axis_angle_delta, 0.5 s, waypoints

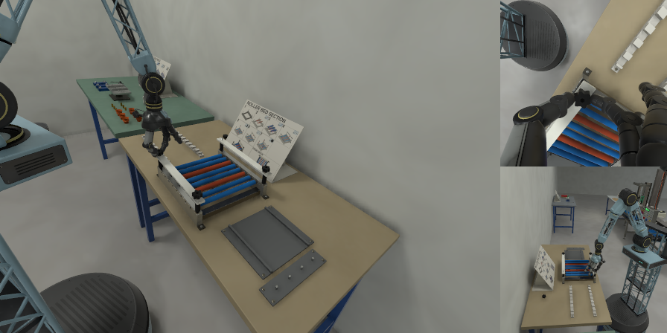R 507 -87 1000, 0 0 -100, 99 16 0, 26, tips 0 -28 175, 30 103 172, 0 21 177, -30 107 171. Base. Camera -107 -816 1519, 76 37 -53, 49 -87 10

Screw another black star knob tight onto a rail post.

position: -0.2 0.0 0.1; rotation: 0.00 0.01 -1.00 62.0; gripper: 1.1; thumb: 0.0 2.1 -0.8; index: 0.0 -0.8 0.4; middle: 0.0 -3.4 -1.6; ring: 0.0 0.0 0.0
base: 0.0 0.0 0.0
